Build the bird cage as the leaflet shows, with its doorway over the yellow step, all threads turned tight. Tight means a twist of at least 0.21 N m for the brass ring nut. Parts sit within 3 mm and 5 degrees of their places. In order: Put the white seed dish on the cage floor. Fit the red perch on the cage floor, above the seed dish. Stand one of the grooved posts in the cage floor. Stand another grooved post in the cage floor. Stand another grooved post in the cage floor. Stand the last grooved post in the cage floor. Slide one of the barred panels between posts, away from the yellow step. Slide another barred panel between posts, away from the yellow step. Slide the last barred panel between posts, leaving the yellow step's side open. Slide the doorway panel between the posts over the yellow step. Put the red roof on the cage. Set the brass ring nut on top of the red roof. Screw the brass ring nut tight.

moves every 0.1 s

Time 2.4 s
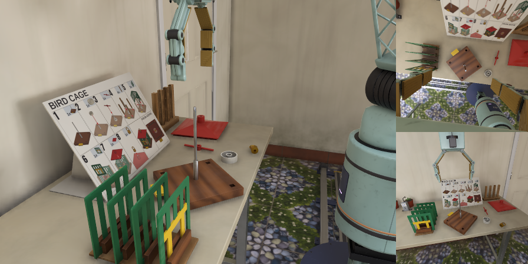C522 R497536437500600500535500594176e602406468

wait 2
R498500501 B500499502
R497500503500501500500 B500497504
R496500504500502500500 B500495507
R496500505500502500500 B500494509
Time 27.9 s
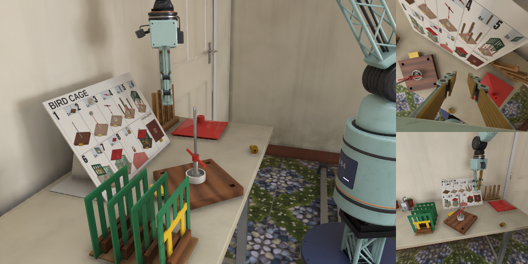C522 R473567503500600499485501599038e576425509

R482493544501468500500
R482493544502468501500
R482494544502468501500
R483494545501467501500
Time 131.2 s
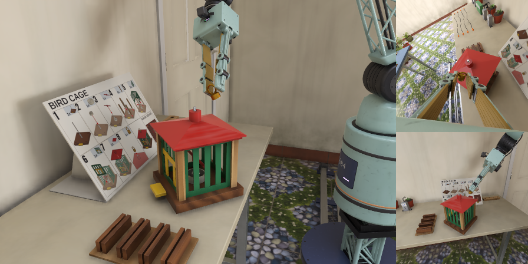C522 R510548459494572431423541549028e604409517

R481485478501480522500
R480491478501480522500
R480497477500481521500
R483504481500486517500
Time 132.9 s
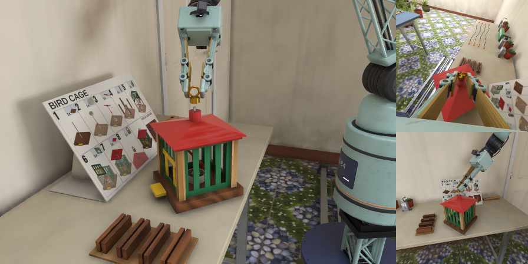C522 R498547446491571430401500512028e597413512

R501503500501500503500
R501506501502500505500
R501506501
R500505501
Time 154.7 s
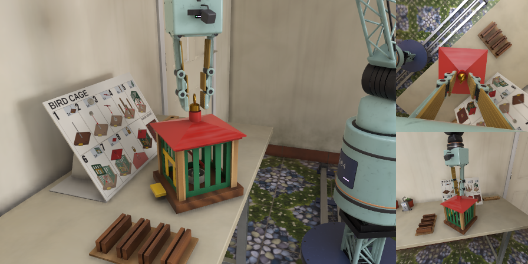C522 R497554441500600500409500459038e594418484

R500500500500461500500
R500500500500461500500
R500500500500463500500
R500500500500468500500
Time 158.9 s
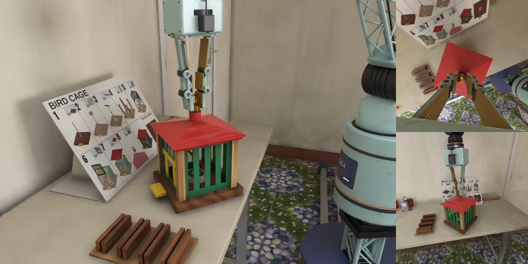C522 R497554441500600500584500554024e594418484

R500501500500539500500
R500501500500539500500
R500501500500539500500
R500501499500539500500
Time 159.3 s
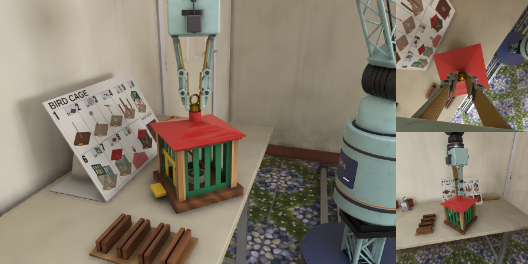C522 R497554441500600500600500497024e594418484

R500501499500539500500
R500501500500539500500
R500501500500539500500
R500501500500536500500
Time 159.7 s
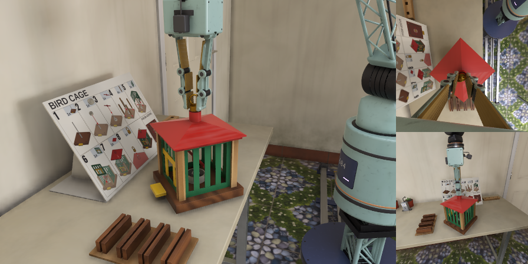C522 R497554441500600500581500442024e594418484

R500501500500529500500
R500501500500519500500
R500501500500509500500
hold
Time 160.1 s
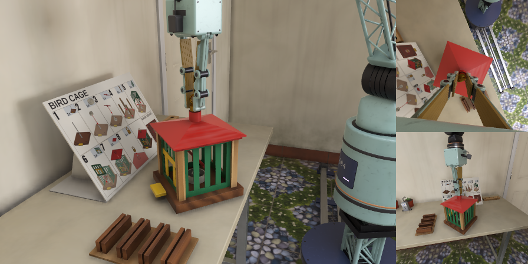C522 R497554441500600500560500420024e594418484

hold
R500501500500499500514
hold
hold
hold
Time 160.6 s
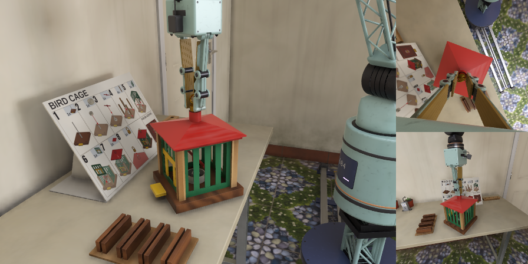C522 R497554441500600500560500420033e594418484

hold
hold
R500499500500497500500
R500500500500483500500
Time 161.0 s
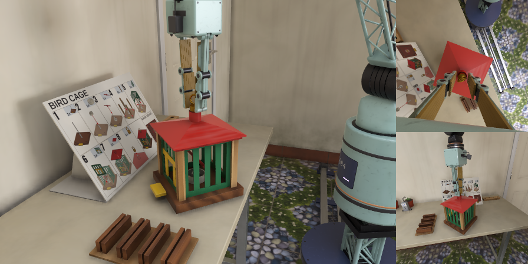C522 R497554441500600500560500420038e594418484

R500500500500469500500
R500500500500462500500
R500499500500461500500
R500500500500461500500
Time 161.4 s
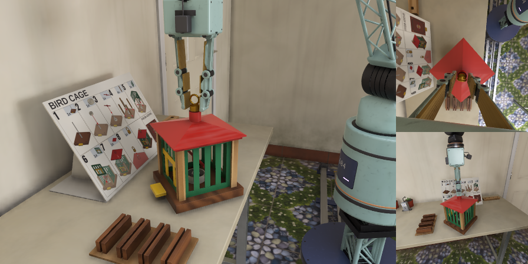C522 R497554441500600500593500462038e595418484

R500500500500461500500
R500500500500461500500
R500500500500461500500
R500500500500461500500
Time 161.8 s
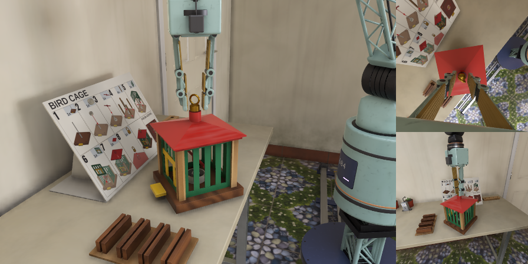C522 R497554441500600500598500521038e595418484

R500500500500461500500
R500500500500461500500
R500500500501461500500
R500500500501461500500
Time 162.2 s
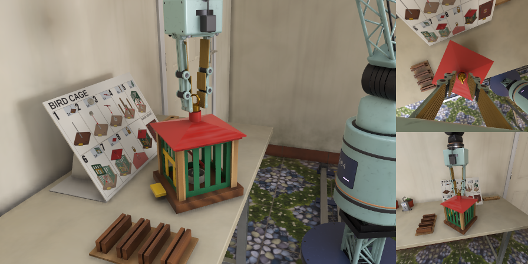C522 R497554441500600500569500572038e595418484

R500500500500461500500
R500500500500461500500
R500500500500461500500
R500500500500461500500
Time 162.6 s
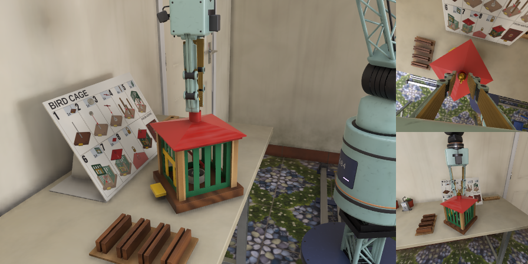C522 R497554441500600500524500597038e595418484

R499500500500461499500
R500499500500461500500
R500500500500461500500
R501499500500461500500
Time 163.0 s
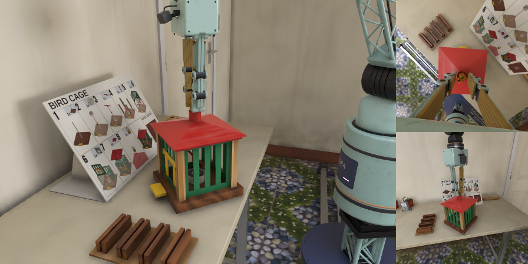C522 R497554441500600500465500594038e594418484

R499501500500461500500
R500500500500462500500
R500500500500462500500
R500500500500461500500
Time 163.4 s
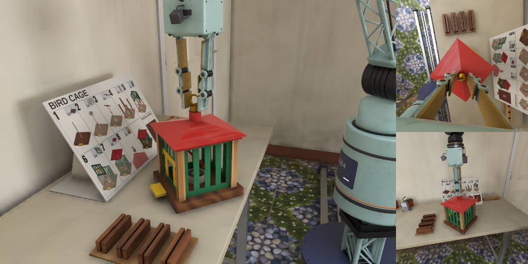C522 R497554441500600500419500559038e594418484

R500500500500461500500
R500500500500461500500
R500500500500461500500
R500500500500461500500
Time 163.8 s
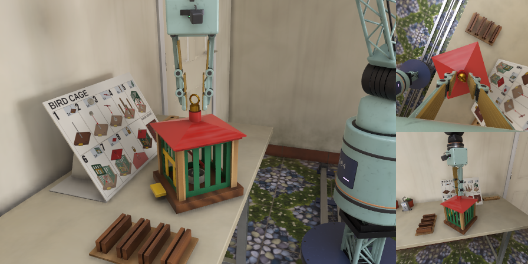C522 R497554441500600500400500496038e594418484

R500500500500461500500
R500500500500461500500
R500500500500461500500
R500500500500461500500
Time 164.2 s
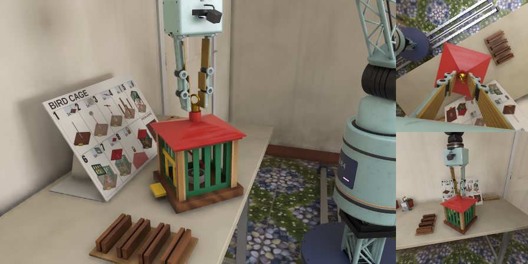C522 R497554441500600500420500440038e594418484

R500500500500462500500
R500500500500468500500
R500499500500476500500
R500500500500486500500
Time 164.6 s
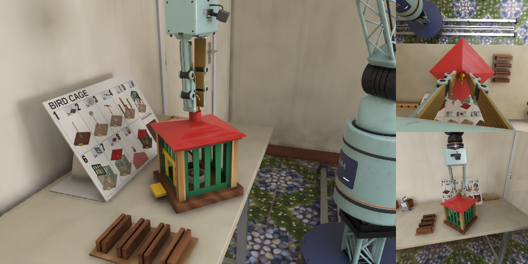C522 R497554441500600500457500410038e594418484

hold
hold
hold
R500500500500501500461
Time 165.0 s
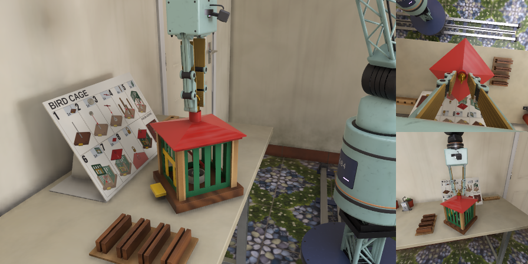C522 R497554441500600500461500408038e594418484

hold
R500500500500500500500
hold
hold
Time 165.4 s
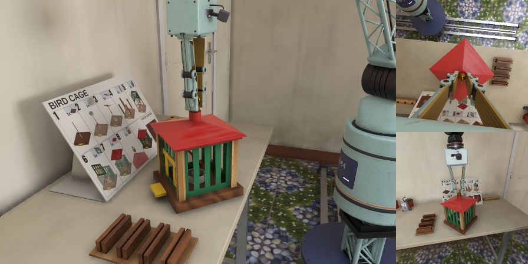C522 R497554441500600500461500408025e594418484

hold
R500500500500503500500
R500500500500516500500
R500500500500531500500
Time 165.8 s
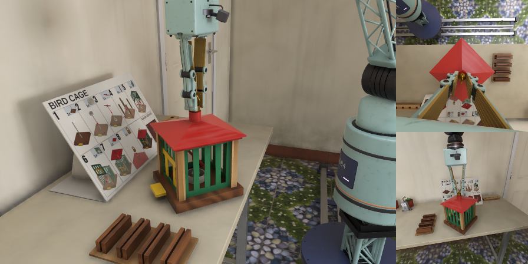C522 R497554441500600500446500416025e594418484

R500500500500538500500
R500500500500539500500
R500500500500539500500
R500500500500539500500
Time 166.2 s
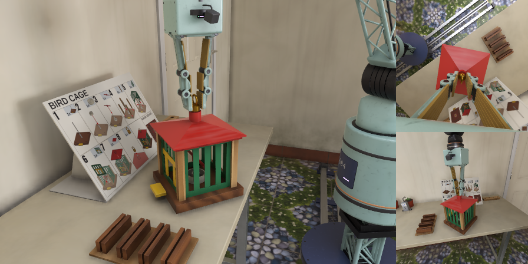C522 R497554441500600500408500461025e594418484

R500500500500539500500
R500500500500539500500
R500500500500539500500
R500500500500539500500
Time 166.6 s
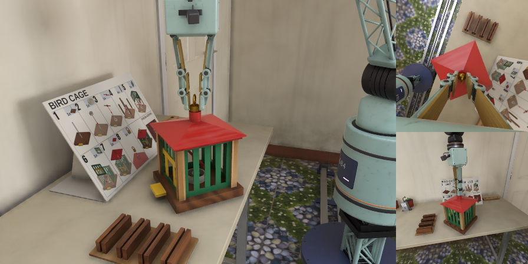C522 R497554441500600500402500519025e594418484

R500500500500539500500
R500500500501539500500
R500500500501539500500
R500500500500539500500
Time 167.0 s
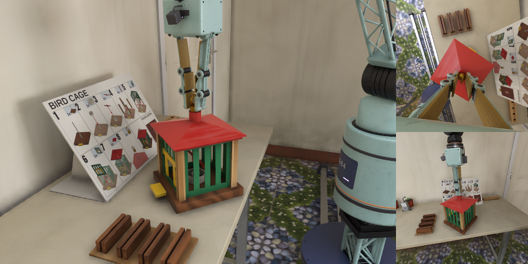C522 R497554441501600501429500571025e594418484

R500500500500539501500
R500500500500539501500
R500500500500539500500
R500500500500539500500
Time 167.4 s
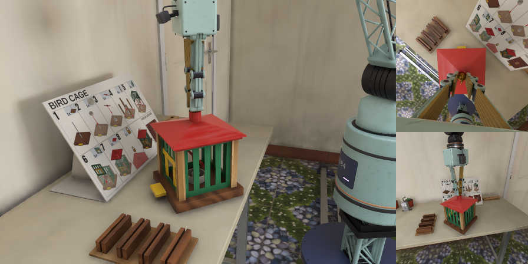C522 R497554441500600500474500597025e594418484

R500500500500539500500
R500500500500539500500
R500500500500539500500
R500500500500539500500
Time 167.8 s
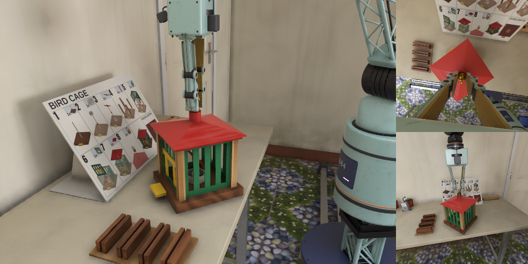C522 R497554441500600500540500592025e594418484

R500500500500539500500
R500500500500539500500
R500500500500539500500
R500500500500539500500
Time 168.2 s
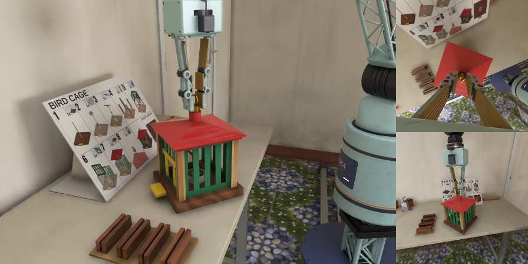C522 R497554441500600500584500554025e594418484

R500500500500539500500
R500500500500539500500
R500500500500539500500
R500500500500539500500
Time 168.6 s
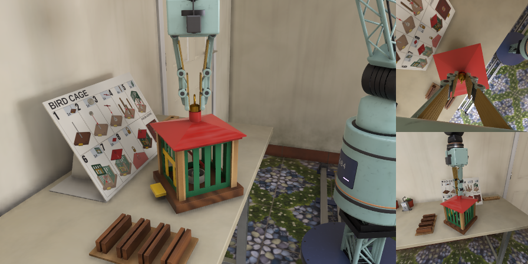C522 R497554441500600500600500497025e594418484

R500500500500539500500
R500500500500539500500
R500500500500539500500
R500500500500538500500
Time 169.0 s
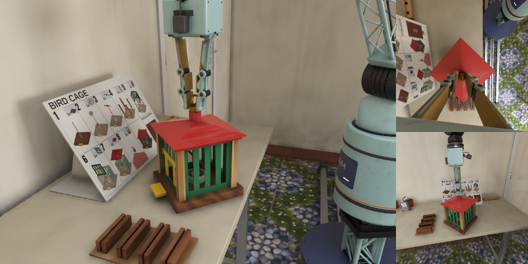C522 R497554441500600500581500442025e594418484

R500500500500533500500
R500500500500525500500
R500500500500514500500
hold
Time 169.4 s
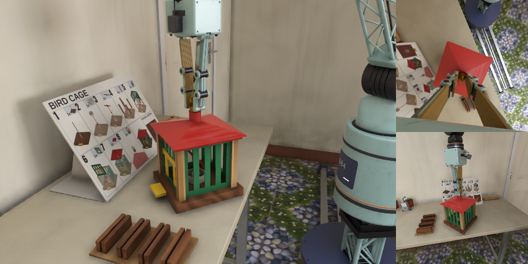C522 R497554441500600500560500420025e594418484

hold
R500500500500500500514
hold
hold
hold
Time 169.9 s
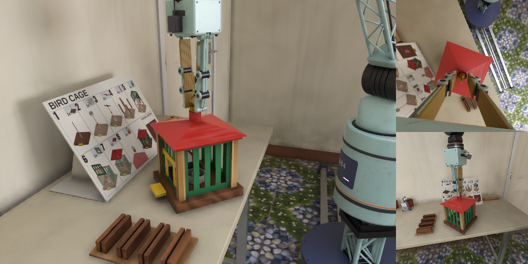C522 R497554441500600500560500420038e594418484

hold
hold
R500500500500497500500
R500500500500483500500
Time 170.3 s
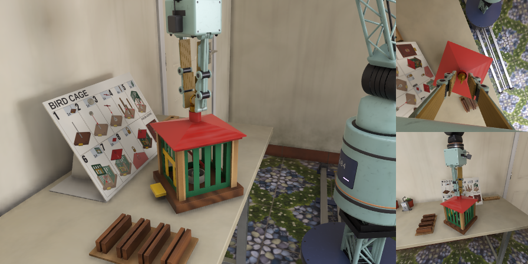C522 R497554441500600500561500421039e594418484

R500500500500469500500
R500500500500462500500
R500500500500461500500
R500500500500461500500
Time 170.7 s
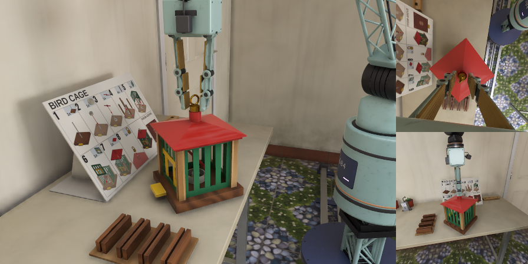C522 R497554441500600500595500469039e594418484

R500500500500461500500
R500500500500461500500
R500500500500461500500
R500500500500461500500
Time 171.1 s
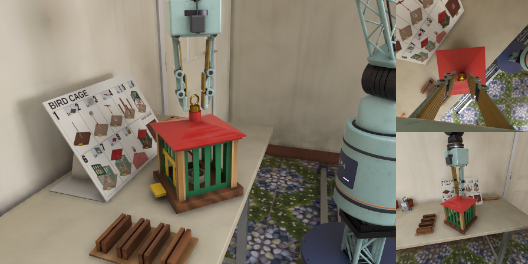C522 R497554441500600500596500528039e594418484

R500500500500461500500
R500500500500461500500
R500500500500461500500
R500500500500461500500
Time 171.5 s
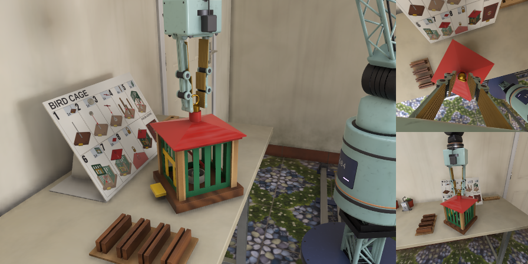C522 R497554441500600500564500577039e594418484

R500500500500461500500
R500500500500461500500
R500500500500461500500
R500500500500461500500
